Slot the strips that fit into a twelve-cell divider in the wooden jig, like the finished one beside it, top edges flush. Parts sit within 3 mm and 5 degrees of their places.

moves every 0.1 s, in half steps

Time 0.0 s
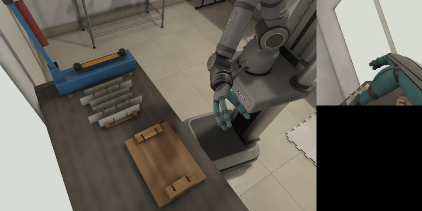C554 R554611324546524415422465448080t513490603i518589604m503590605e579550418

R499500502
B504498503
B515493512
B529488522
B541483531
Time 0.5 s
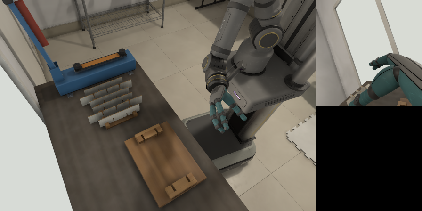C554 R550611322550524417425465444080t513490603i518589604m503590605e572550418

R494500499 B549479538
B552478541
B551479539
B544482534
B533486525
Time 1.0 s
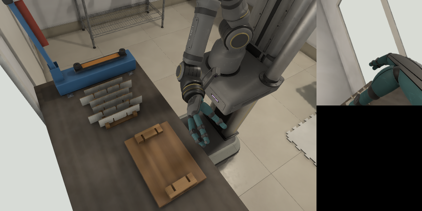C554 R537611314560524424432465435080t513490603i518589604m503590605e546550412

B519492515
hold
hold
hold
hold
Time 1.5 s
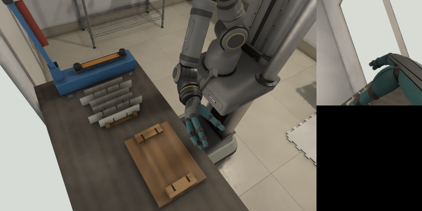C554 R536611313562524426434465433080t513490603i518589604m503590605e541550410

hold
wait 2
R489498502499500504500
R466496504497500519500
R426496510494500542500
R381500523491502566500e472514503
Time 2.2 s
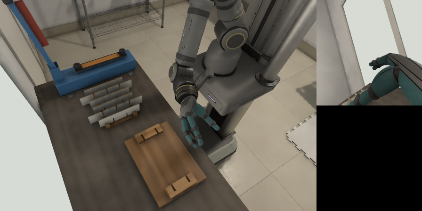C554 R531610313560529425438458434080t513490603i518589604m503590605e540551410

R339514545496500591500e464518503
R306532576505498614500e461522505
R281554617518494630500e457528507
R271572659534488639500e454530510
R278582700552480637500e456530511
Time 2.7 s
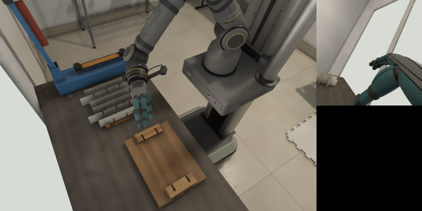C554 R490619330521567429489430430080t513490603i518589604m503590605e531556412

R296582729567472625500e459528511
R326572742577468608500e466526508
R362554732575468585500e473522508
R400532698567472562500e481518507
R436516645551480542500e488512504
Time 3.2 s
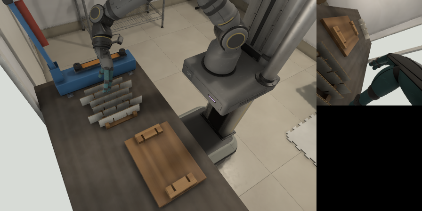C554 R454634378471590468544483412080t513490603i518589604m503590605e524561414

R464506585531488521500
hold
hold
R499498502502500501500
hold
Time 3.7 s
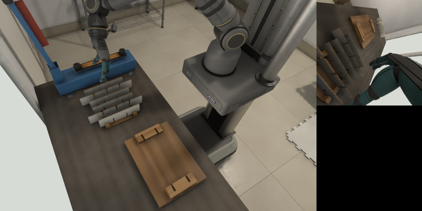C554 R449635389464591479550500413080t513490603i518589604m503590605e523562414

hold
R501510498t500503501i500497501m500497500
R502520497t500509501i500491501m500491500
R501530496t500512501i500489501m500488500
R499532497t500512500i500488500m500488500
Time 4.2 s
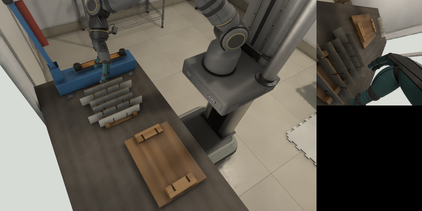C554 R449637389463591479550500413070t513498605i518580606m503581605e522563414

R499534497t500511500i500489500m500488500
R499534497t500511500i500489500m500488500
R499536497t500513500i500489500m500488500
R499534497t500512500i500489500m500488500
R499534497t500510500i500488500m500488500
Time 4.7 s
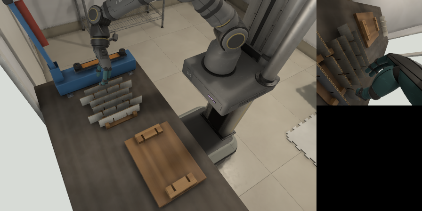C554 R449644388463591479550500413034t513516605i518563606m504562605e520565413

R499534497t500509500i500494500m500495500
R499534497t500504500i500495500m500495500
R499534497t500500499m500499500
R499532497500498500500t501506498i500494498m500496499
R499528497t500502500i500499500m500499500
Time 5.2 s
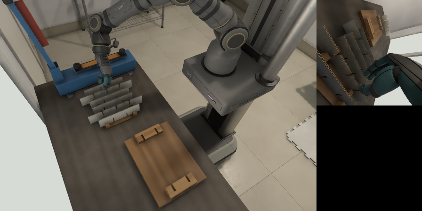C554 R449652388463591479550500413018t513523604i518553605m504555605e517568413

R498520499t500504499i500497499m500498499
Rt500508498i500495498m500497499
Rt500499500i500502500m500501500
Rt500497501
Rm500502501
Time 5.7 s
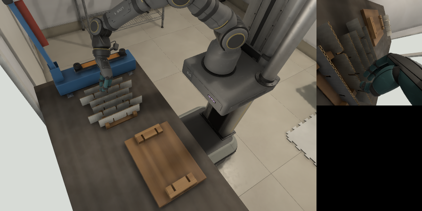C554 R449654388463591479550500414013t513527603i518553605m504554605e516570413

hold
R500504500
R500514500
R500524500
R500530500
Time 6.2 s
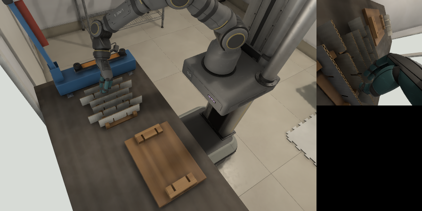C554 R449657388464591479550500414016t513525604i518554605m504554605e516571413

R500532500
R500530500
R500522500
R499512502
R500506500
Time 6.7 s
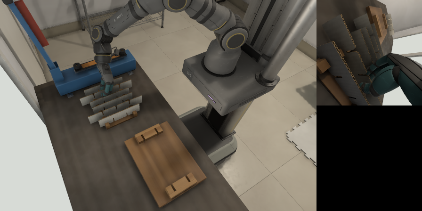C554 R449661388464591479550500414016t513525604i518554605m503553605e514573413

hold
Rt500504500i500496500m500495500
hold
Rt500504500i500496500m500495500
Rt500503500i500496500m500495500
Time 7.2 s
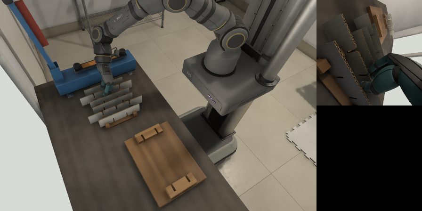C554 R449662387464591479550500414007t513529604i518550605m503548605e514573413

Rt500503500i500496500m500495500
Rt500503500i500495500m500495500
Rt500504500i500495500m500498500
Ri500495500m500500499
Rt500501500i500500499m500498499
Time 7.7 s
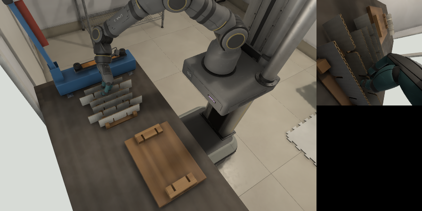C554 R449662387464591479550500414001t513532605i518545606m503545606e514573413

hold
R499492502
R499478502t500501499
R500458500i500499500
R500436500
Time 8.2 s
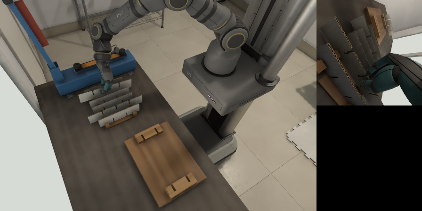C554 R449658388463591479550500414001t513531604i518545605m503544606e515572413

R500424500
R500422500
R500438500
R500462500
hold
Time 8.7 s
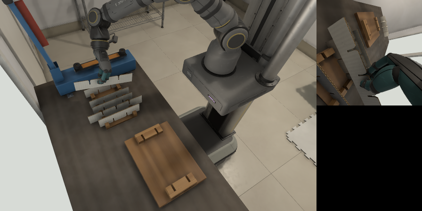C554 R449645388463591479550500413001t513531604i518545605m503544605e519566413

hold
hold
hold
R509500487500508500500
R520500470498516499500
R536498450498528496500
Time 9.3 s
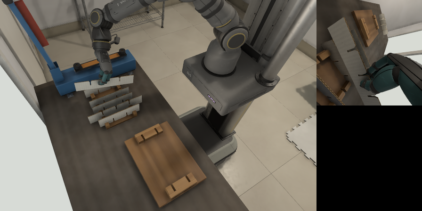C554 R450645386463591480547500412001t513531604i518545605m503543605e521564412

R548498436498536496500
R557498427498542496500
R560498422497546493500
R561498421497546493500
R561498421497546493500
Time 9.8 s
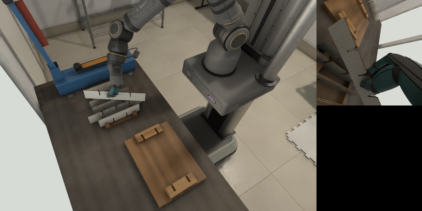C554 R462645369462592490516496401001t513531604i518545605m503543605e533555408

R561498421496546495500
R561498421496546495500
R561500421496546495500
R561500421497546493500
R560498422497546493500
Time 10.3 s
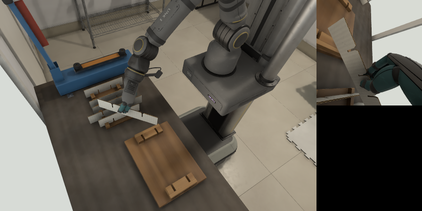C554 R475644353464593501482494402001t513531604i518545605m503543605e545549406

R559498424499546494500
R554498431498542496500
R550502440499536494500
R545502444499534494500
R543500444499534494500
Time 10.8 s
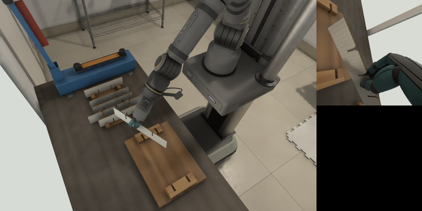C554 R486645340469595510455495411001t513531604i518545605m503543605e553549398

R543496440498536496500
R548494433497538498500
R553494425497540498500e590534424
R554502423497542498500e588544424
R553516425497540498500
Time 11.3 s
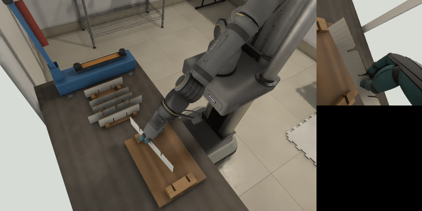C554 R496645326476596516431495428001t513531604i518545605m503543605e569554383

R542530442497532498500
R527540463497520498500
R513536485498510499500
hold
R500510500
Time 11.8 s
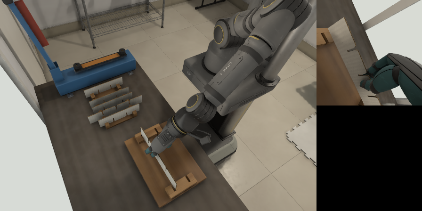C554 R501651319479596518423495437001t513531604i518545605m503543605e577562373

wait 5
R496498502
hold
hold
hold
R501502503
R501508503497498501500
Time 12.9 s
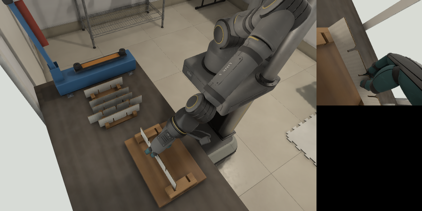C554 R501652319478596518423495436001t513531604i518545605m503543605e577562373

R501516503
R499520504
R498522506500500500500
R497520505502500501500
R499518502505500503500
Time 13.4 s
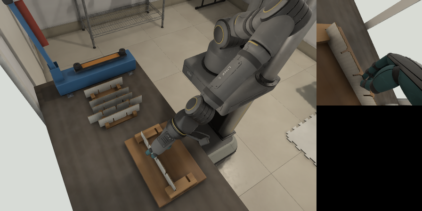C554 R501656320478596517423494436001t513531604i518545605m503543605e578564371

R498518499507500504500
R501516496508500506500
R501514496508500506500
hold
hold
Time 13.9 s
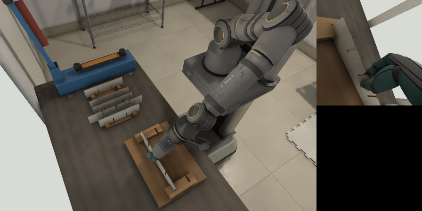C554 R501659319474594522424494436001t513531604i518545605m503543605e580569368

hold
hold
Rt500501500
R499500502t501500500i500500501
Rt500499500i500501500m500501500
Rt500498500i500502500m500502500
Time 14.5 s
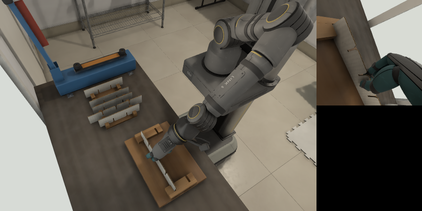C554 R501659319474594522424494436002t513530604i518546605m503544605e580569368

Rt500497500i500503499m500503500
Rt500496500i500505500m500505500
Rt500495500i500507500m500509500
Rt500497500
hold
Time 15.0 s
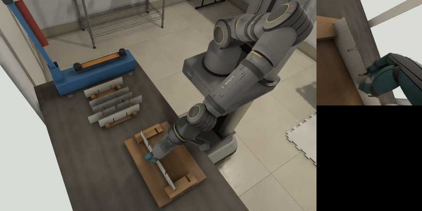C554 R501659319474594522424494436016t513525604i518553605m503553605e580569368

hold
R499490502
R499474502
R495454504
R493434507500496500500
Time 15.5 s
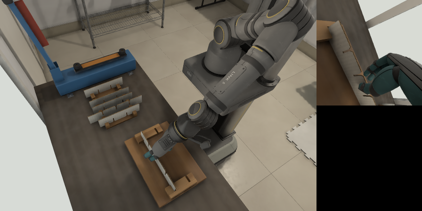C554 R501656319474594522424494436017t513525604i518554605m503554605e580567370

R485434519502486501500
R472452534502474501500
R461476546502462504500
R454494553502456504500
R454500558504454505500
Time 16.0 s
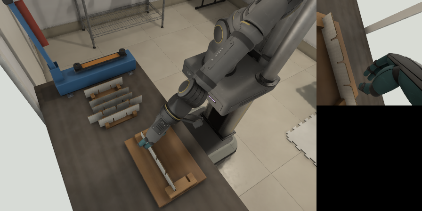C554 R494647327468593517440494420017t513525604i518554605m503554605e573557379

R452502560502454504500
R452502560502454504500
R452500557502454504500
R452498557502452504500
R452496557501452506500
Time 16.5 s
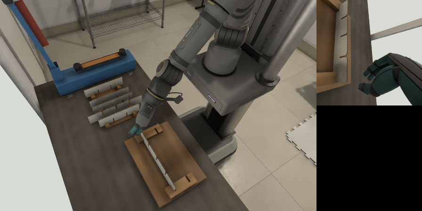C554 R485647337461592509467495406017t513525604i518554605m503554605e556550392

R451498558501454506500
R452500560502454504500
R452504560503454502500
R454504561503452502500
R452504560505452503500
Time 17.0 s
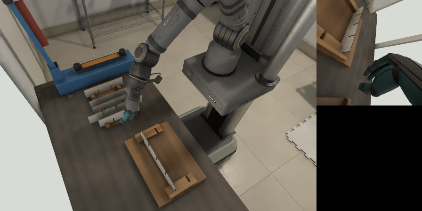C554 R474647350457590494504495400017t513525604i518554605m503554605e545551398

R451504561505454503500
R451502561504454505500
R452502560502454504500
R454506558502454504500
R455514556502456504500
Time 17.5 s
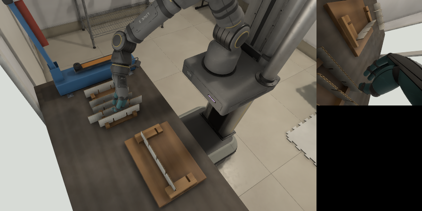C554 R465648362458589482537499407017t513525604i518554605m503554605e535556399

R461524546502464504500
R473534533502476501500
R486532517502486501500
R493522507
hold
